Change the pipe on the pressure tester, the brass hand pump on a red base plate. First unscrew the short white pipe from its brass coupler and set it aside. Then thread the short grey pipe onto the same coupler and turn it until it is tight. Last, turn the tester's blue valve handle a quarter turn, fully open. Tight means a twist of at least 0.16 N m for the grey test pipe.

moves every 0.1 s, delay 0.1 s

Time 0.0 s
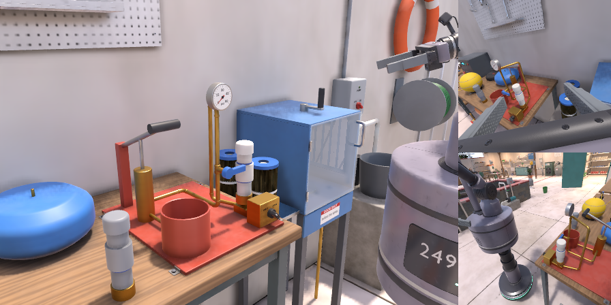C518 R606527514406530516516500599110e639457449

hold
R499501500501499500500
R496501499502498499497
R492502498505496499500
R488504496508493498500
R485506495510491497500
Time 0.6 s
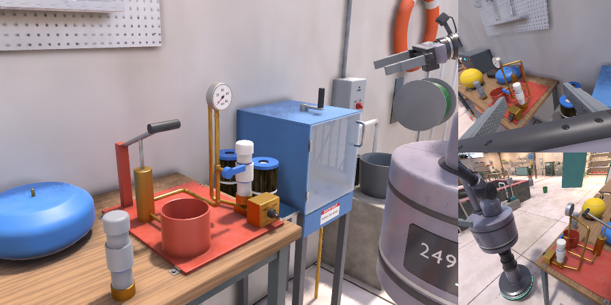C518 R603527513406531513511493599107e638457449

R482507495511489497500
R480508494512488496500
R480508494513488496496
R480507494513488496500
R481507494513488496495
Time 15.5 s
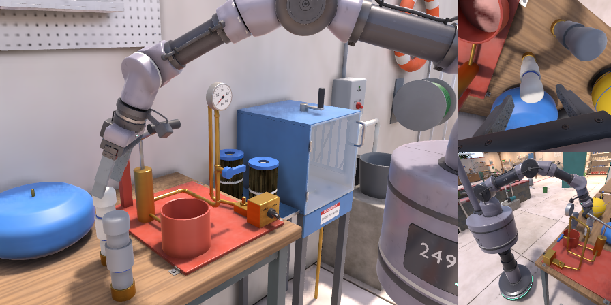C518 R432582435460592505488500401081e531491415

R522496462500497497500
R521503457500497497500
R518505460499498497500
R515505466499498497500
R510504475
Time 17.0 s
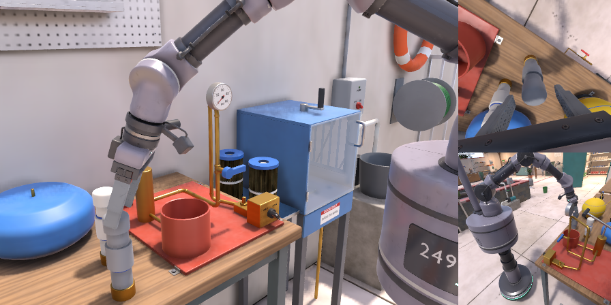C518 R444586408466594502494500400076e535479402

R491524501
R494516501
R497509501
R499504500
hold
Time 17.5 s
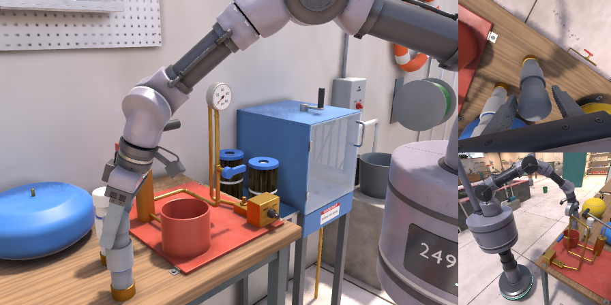C518 R440598409466594502494500400066e530489403

hold
R500500500500500500460
R500500500499500500460
R500500500500500500460
hold
hold
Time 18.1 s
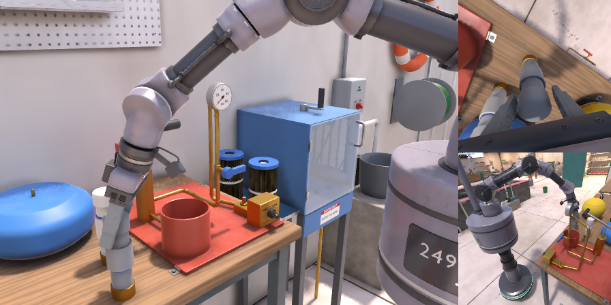C518 R440598409466594502494500400065e530489403

R500500500499500500460
R500499500499500500490
R500496500500500500490
R500491500500500500490
R502483500
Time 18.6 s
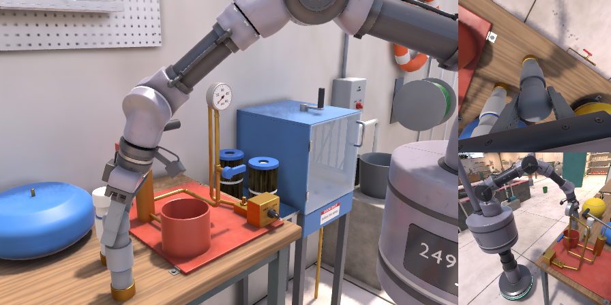C518 R440597409466594502494500400049e530489403

R504478500
R504481500
R502487500
R501494500
hold
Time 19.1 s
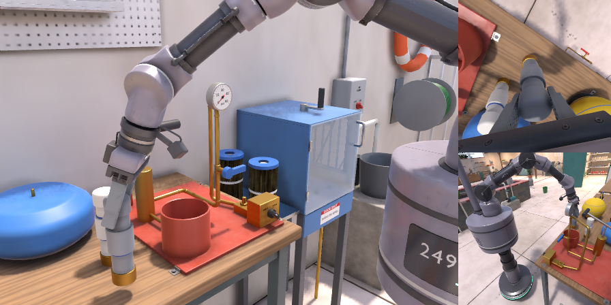C518 R442588408466594502494500400049e533482403

R500499500
hold
R500499500
R503495502
R507490504500501500500
R514485508500502500500
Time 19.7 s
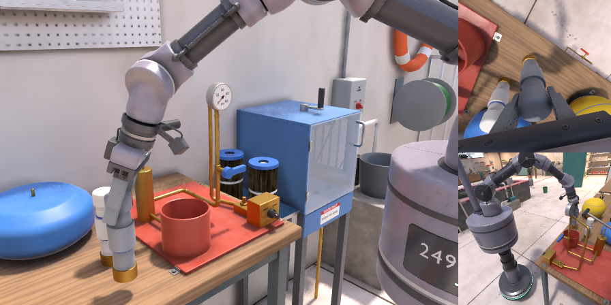C518 R442587409466594502494500400049e534481403

R521480512500502499500
R529476517500503499500
R536474521501503499500
R540473523500504499500
R540474523500504499500
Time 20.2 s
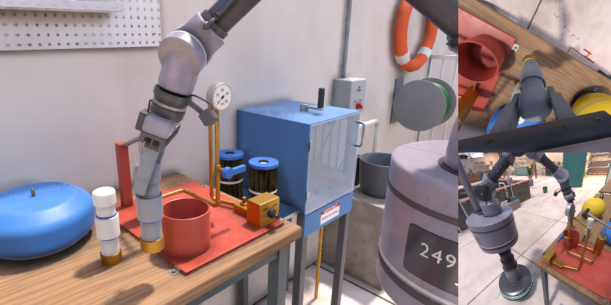C518 R458574418465594504489500401049e544465406

R539476525500504499500
R539479527500504499500
R538484529500503499500
R537490532500503499500
R537496536501503499500
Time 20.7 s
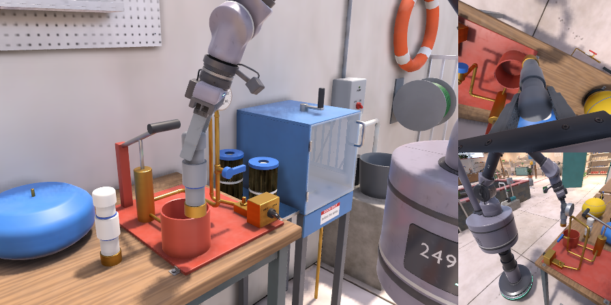C518 R477563431465594505483499401049e561450411

R537500538501503498500
R536501539500503499500
R536502540500503499500
R536503540501503499500
R536503540501503499500
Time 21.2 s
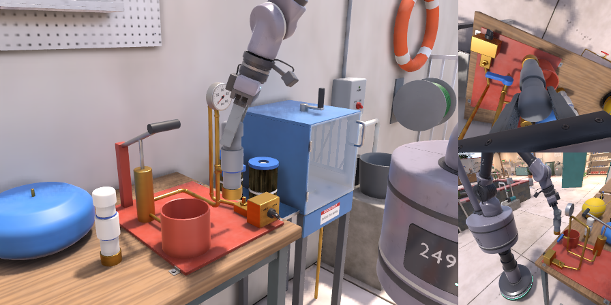C518 R497563452466594507478499402049e572445419

R536503540500503499500
R535503540500503499500
R533503539501503499500
R529504538501503500500
R516506536501504500500
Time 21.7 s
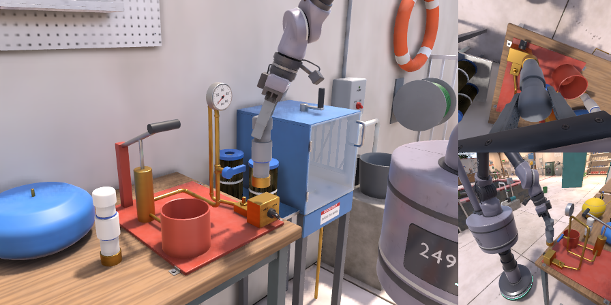C518 R518564476467594509473499404049e580445427

R501509534500505499500
R484512530500506499500
R472515527501506500500
R471518521501505500500
R475519515501504501500
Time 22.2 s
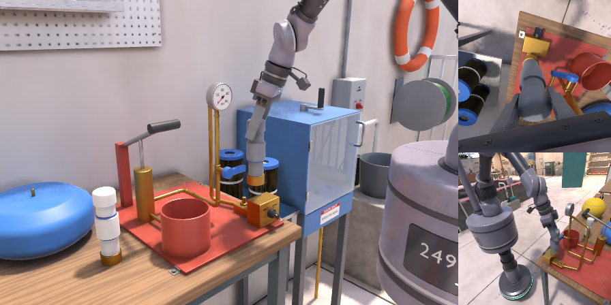C518 R512571492469594512463500407049e575453439

R483519509501503501500
R492518505
R497513502
R499508500
R500504500
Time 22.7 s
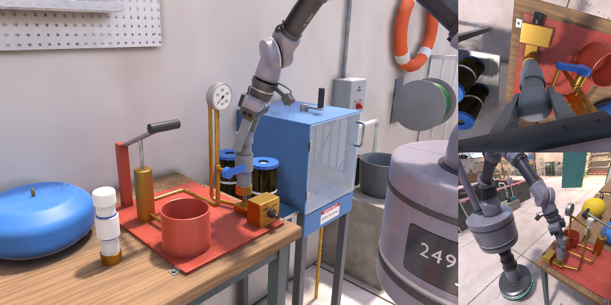C518 R506580496469594514460500408049e567461444

R500501500
hold
hold
R500502500
R501504500
R501506500
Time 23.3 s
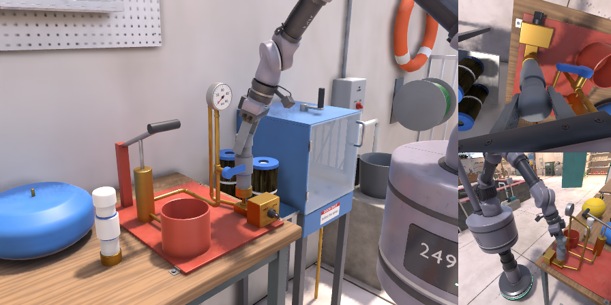C518 R506582496469594514460500408049e567462445

R501508499
R500509499
R500508500
R500506500
R500504500
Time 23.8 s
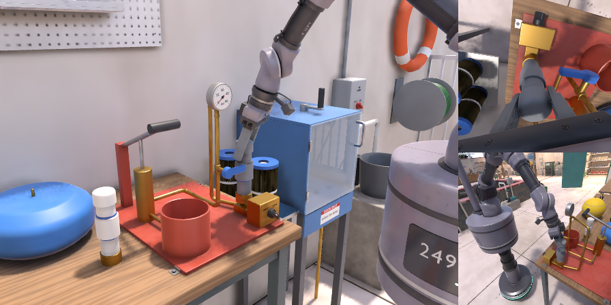C518 R506586496469594514460500408049e565464446

R500502500
hold
hold
R499502500500500500517
hold
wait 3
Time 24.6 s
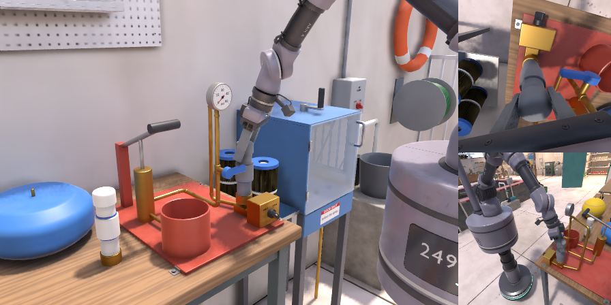C518 R507587496469594514460500408049e565465446

R500500500
R501500499499500498500
R502500499496500493500
R502501499494500487500
R504502499494500484497
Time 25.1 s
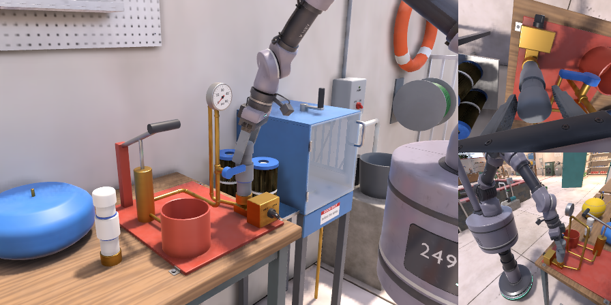C518 R507587495473596511460499408066e564466447

R505501498494500484497
R504500498494500486500
R503501499496489490500
R501501499499468495497
R500500500500454499500
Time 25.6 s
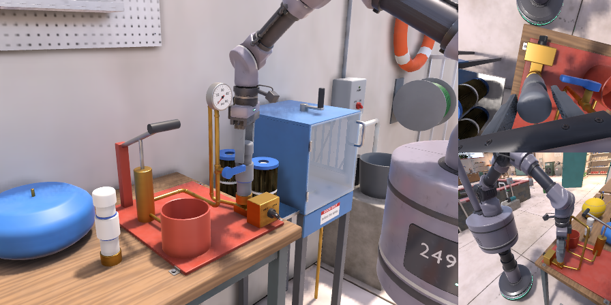C518 R509588495499600500467500406063e557475449

R500500500500450500500
R500500500500449500500
R500500500500449500500
R500500500500450500500
R500500500500450500500
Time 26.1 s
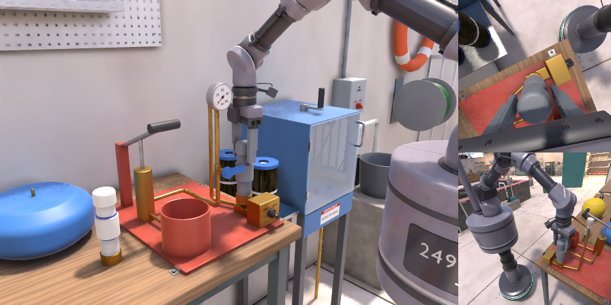C518 R509588495500600500549500413063e557475449

R500500500500450500500
R500500500500450500500
R500500500500450501500
R500500500500450501500
R500500500500462500500
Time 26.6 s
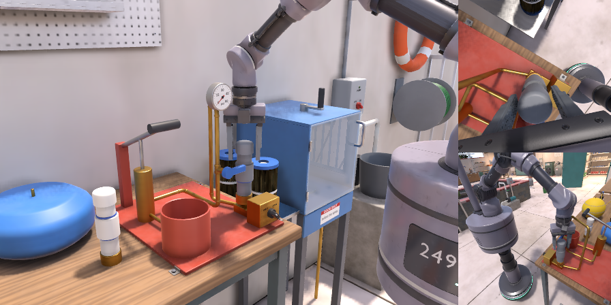C518 R509588495500600500600500492063e557475449

R500500500500482500500
hold
hold
R500500500500501500460
R500500500500500500460
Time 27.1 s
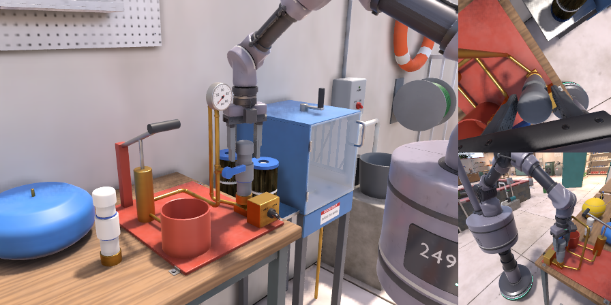C518 R509588495500600500593500536063e557475449

R500500500500500500460
hold
hold
R500500500500500500490
R500500500500512500490
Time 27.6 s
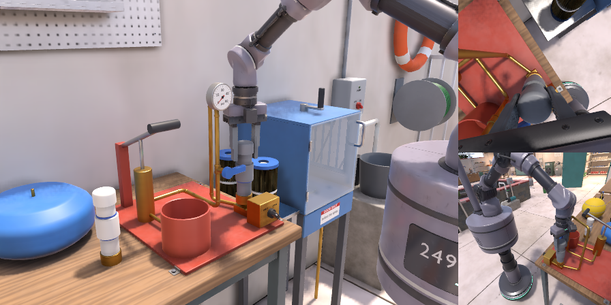C518 R509588495500600500593500536050e557475449

R500500500500535500490
R500500500500549500500
R500500500500553500500
R500500500500554500500
R500500500500554499500
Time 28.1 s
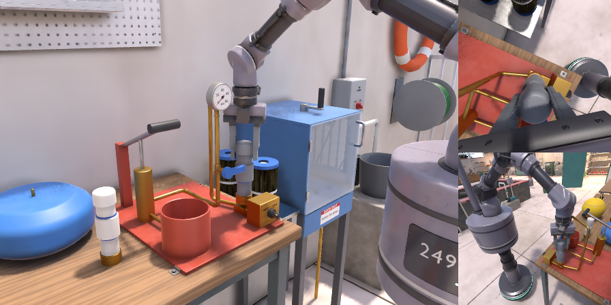C518 R509588495500600500596500470050e557475449

R500500500500553499500
R500501500500553500500
R500501500500554500500
R500501500500554500500
R500501500500553500500
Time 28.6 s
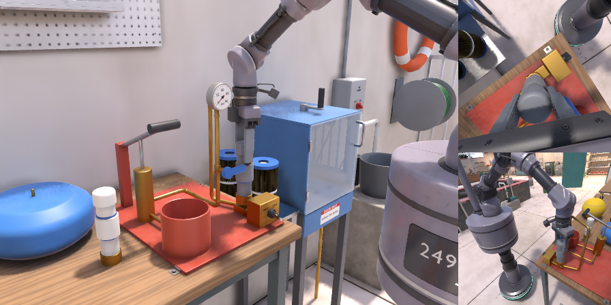C518 R509588495500600500522500403050e557475449

R500501500500553500500
R500501500500554500500
R500501499500554500500
R500501499500553500500
R500501499499553500500
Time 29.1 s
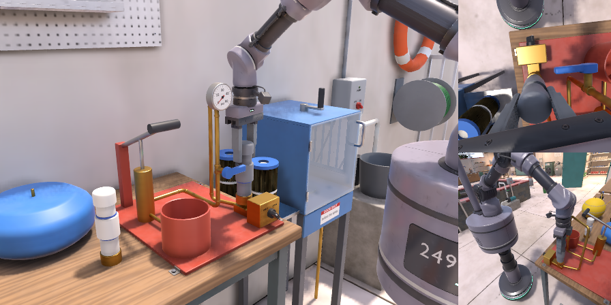C518 R509588495500600500427500431050e557475449

R500501499500541500500
R500501499500519500500
hold
hold
R500501499500500500513
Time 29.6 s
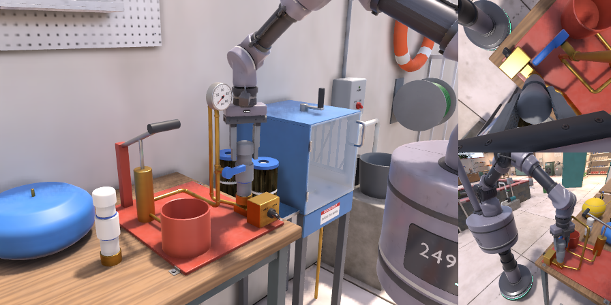C518 R509588495500600500402500483050e557475449

hold
hold
hold
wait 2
R500499500500496500500
R500499500500477500500
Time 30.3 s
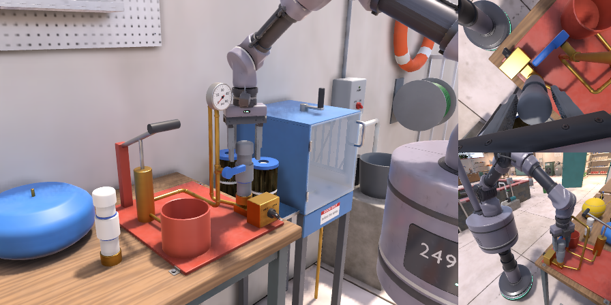C518 R509588495500600500401500483063e557475449

R500500500499457500500
R500500501499448500500
R500500501500446500500
R500500500500446500500
R499500500500446500500
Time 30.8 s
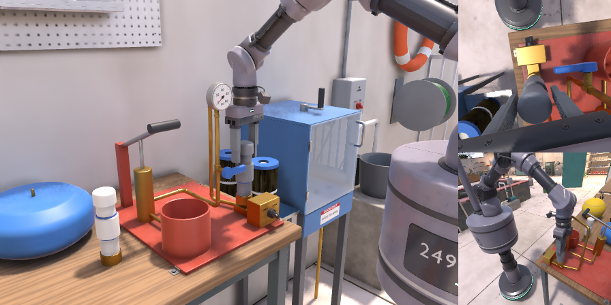C518 R509588495500600500441500419063e557476449

R500500500500447500500
R500500500500447500500
R500500500500446500500
R500500500500446500500
R500500500500447500500
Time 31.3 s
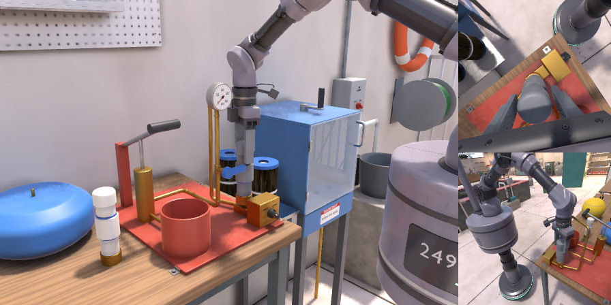C518 R509588495500600500530500405063e557476449

R500500501500447501500
R500500500500447501500
R500500500500446500500
R500500500500446500500
R500500500500451500500
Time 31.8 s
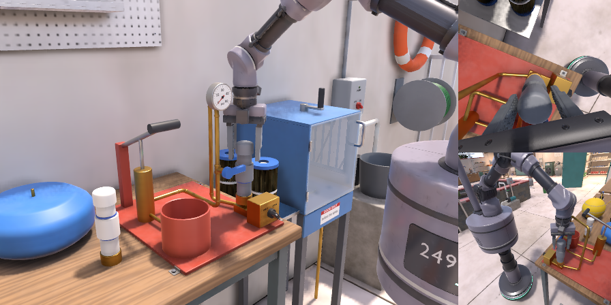C518 R509588495500600500598500478063e557476449

R500500501500470500500
R500500500500490500500
hold
R500500500500500500460
R500500500500500500460
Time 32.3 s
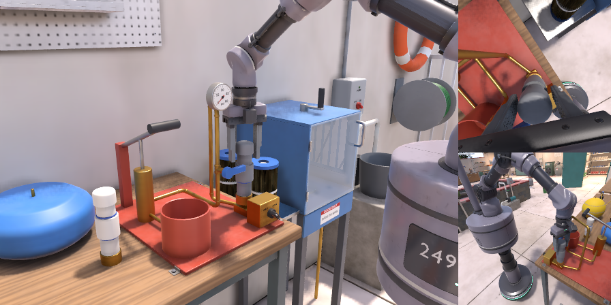C518 R509588495500600500593500536063e557476449

R500500500500501500460
R500500500500501500460
R500500500500500500490
R500500500500500500490
R500500500500504500490
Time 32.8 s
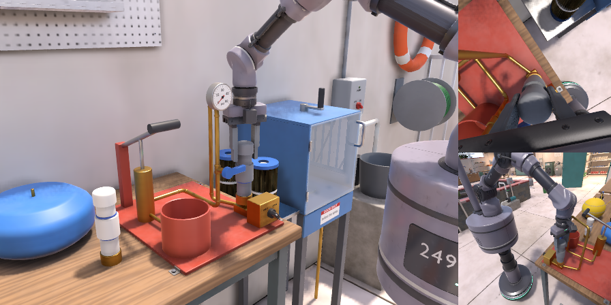C518 R509588495500600500593500536049e557476449

R500500500500523500500
R500500500500543500500
R500500500501552500500
R499500500501553500500
R499500500500553500500
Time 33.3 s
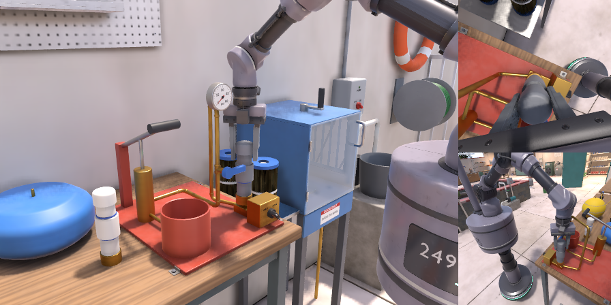C518 R509588495500600500596500470049e557476449

R499500500500554500500
R499500500501554500500
R499500500500553500500
R499500500500553500500
R499500500500554500500
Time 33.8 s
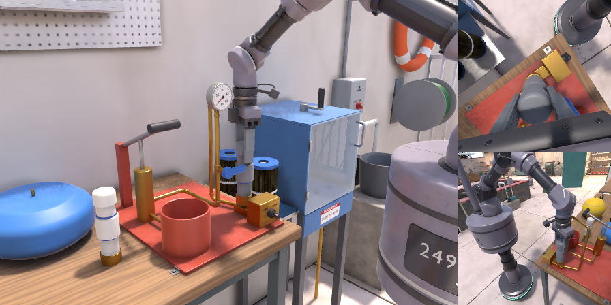C518 R509588495500600500533500406049e557476449

R499500501500554499500
R499500501500553499500
R499500501500553499500
R499500501500553500500
R499500501500553500500
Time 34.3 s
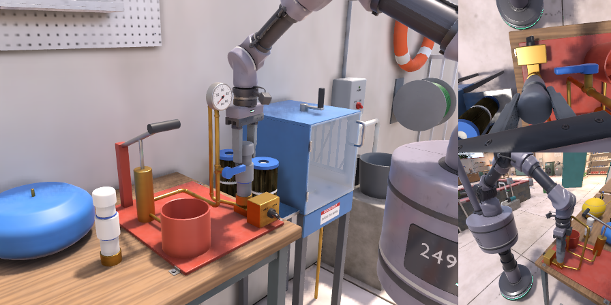C518 R509588495500600500435500424049e557476449

R500500501500550500500
R500500501500531500500
hold
hold
hold
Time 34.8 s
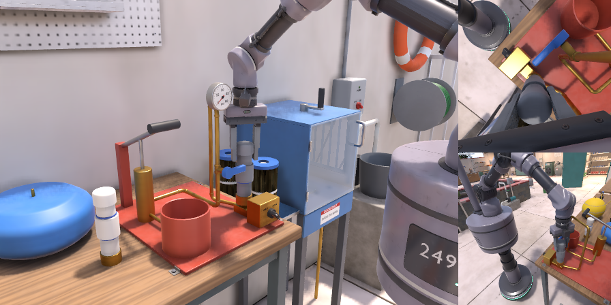C518 R509588495500600500401500483049e557476449

R500500501500500500513
hold
hold
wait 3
R500500500500488500500
R500500500500468500500
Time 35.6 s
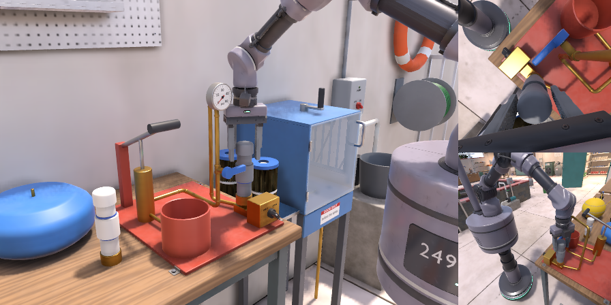C518 R509588495500600500401500483062e557476449

R500500500500455499500
R500500500500451499500
R499500500500451500500
R500500500500451500500
R500500500500450500500
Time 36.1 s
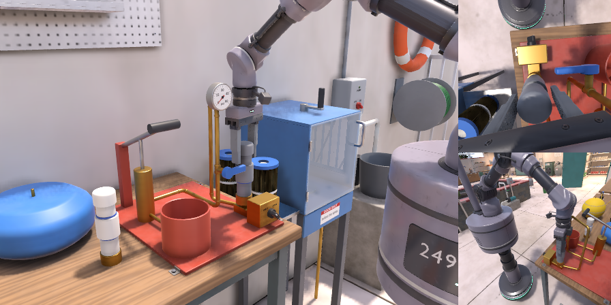C518 R509588495500600500444500417062e557476449

R500500500500450500500
R500500500500451500500
R500500500500451500500
R500500500500451500500
R500500500500451500500
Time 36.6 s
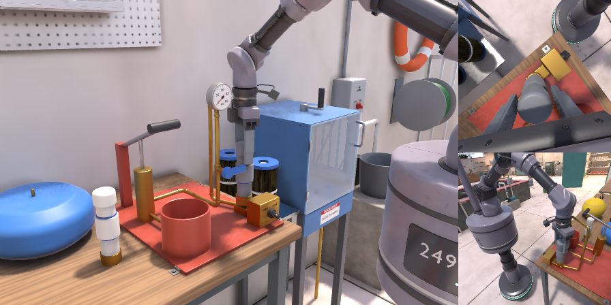C518 R509588495500600500536500407062e557476449

R500500500500451500500
R500500500500451500500
R500500500500451500500
R500500500500451500500
R500500500500462500500
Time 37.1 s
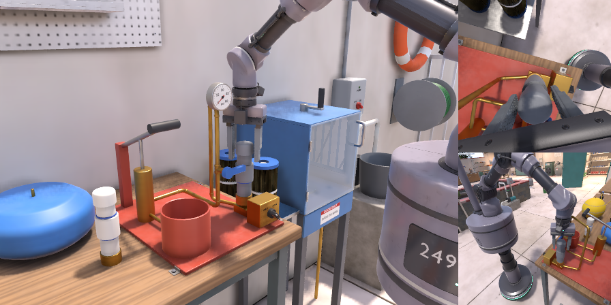C518 R509588495500600500597500476062e557476449

R500500500500482500500
hold
hold
R500500500500501500460
R500500500500500500460
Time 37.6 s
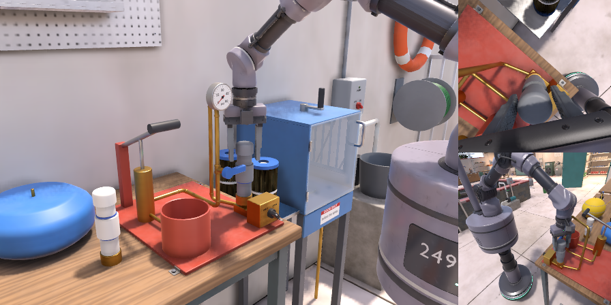C518 R509588495500600500599500511062e557476449

R500500500500500500460
hold
R499500500500500500490
R499500500500500500490
R500500500500513500490
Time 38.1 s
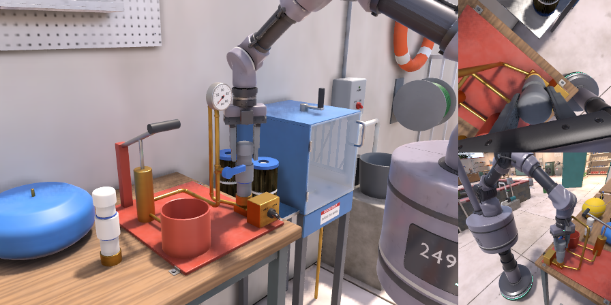C518 R509588495500600500599500511049e556476449

R500500500500535500500
R499500500500549500500
R499500500500553500500
R499500500501553500500
R499500500501553500500
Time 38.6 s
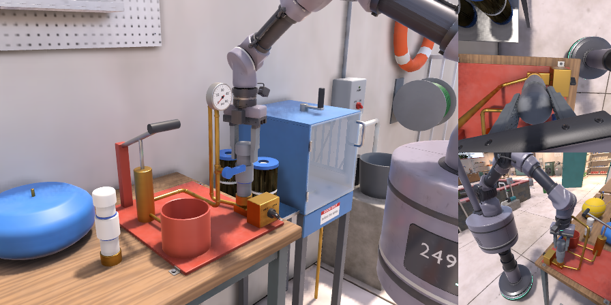C518 R509588495500600500579500438049e557476449

R499500501500553500500
R499500501500553500500
R499500500501554500500
R499500500500554500500
R500500501500553500500
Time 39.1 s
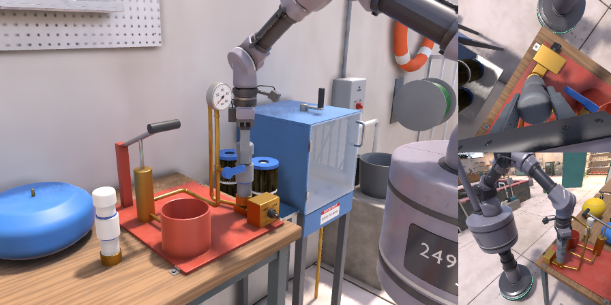C518 R509588495500600500497500400049e557476449

R500500501500553499500
R500500501500547499500
R500500501500536499500
R500499501500526499500
R500499501500519499500
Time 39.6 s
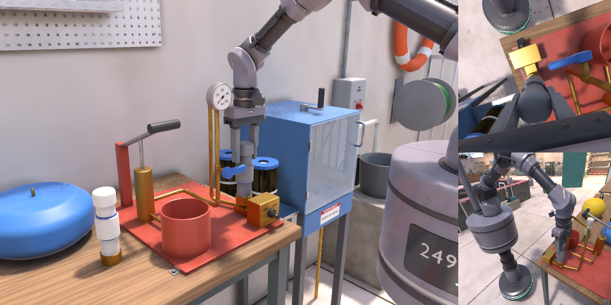C518 R509589495500600500417500445049e557476449

R500499501500512499500
R500499500500506500500
R500499500500504500500
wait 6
R500498500500502500523
hold
hold
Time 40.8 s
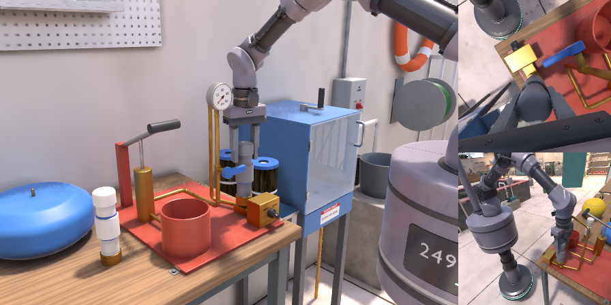C518 R509589495500600500410500456050e557476449

hold
R500500500500502500500
hold
R501500498
R502498494499500502500
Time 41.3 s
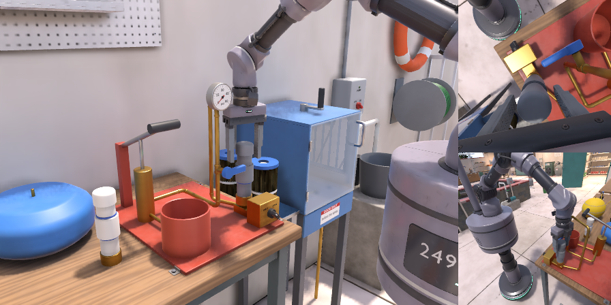C518 R509588495500600500409500458073e557476449

R504495489497501506500
R506492484495501509497
R508490478493501511500
R509489474491501513500
R509491475491501515500
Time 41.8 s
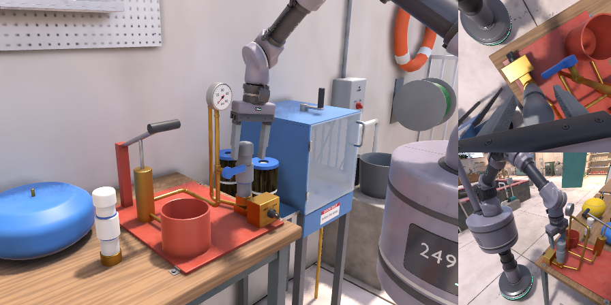C518 R511586489490599495409488459073e563467447

R508495480491500516500
R505500486492500516500
R503505492494500517500
R503508495495499518500
R503509497495499518500
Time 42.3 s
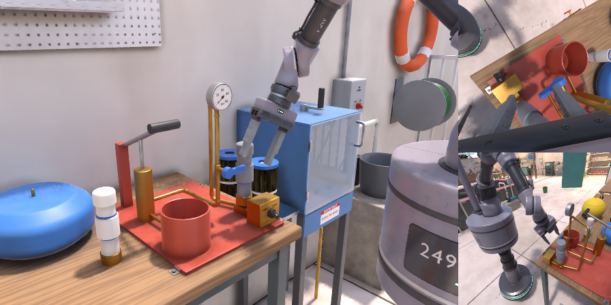C518 R515584478459589481418454464070e573462450

R503509498495499517497
R502508499495499517500
R501507499495499518489
R499504501495499518500
R496501503496500518487
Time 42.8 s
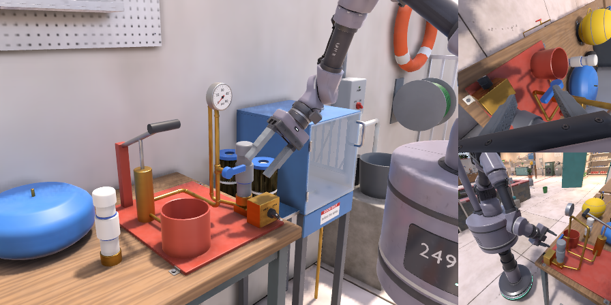C518 R516588477435571473437430468070e579471462

R494499504496500517500
R492498505496499516494
R490497505496500516500
R487499503496500513495
R485501499497500509500
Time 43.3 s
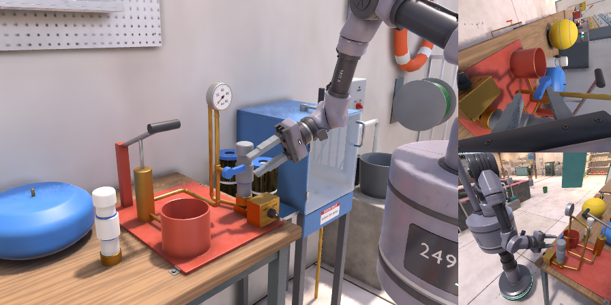C518 R512587479415542467466410474045e582486472

R485503497499500506500
R486505495
R488504496
R492503497
R496501498
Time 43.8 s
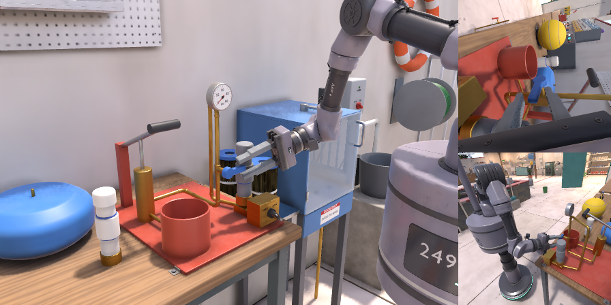C518 R505589478412532466475406476041e577494473

hold
R500500500
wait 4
R500501500
hold
hold
